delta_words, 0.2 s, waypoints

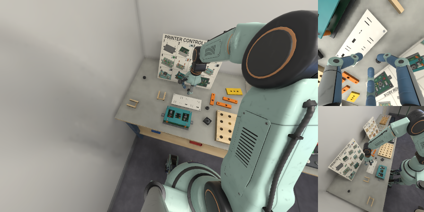R 194 571 418, -1 100 0, 7 0 100, 38, tips 0 -31 146, 22 12 146, -22 13 146. Base. Camera 669, 0 89 45, 100 0 0

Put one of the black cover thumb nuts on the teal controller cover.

R right 15 down 3 away 26 cw 3 close 6t500504500i496498499m504498499 B500500500
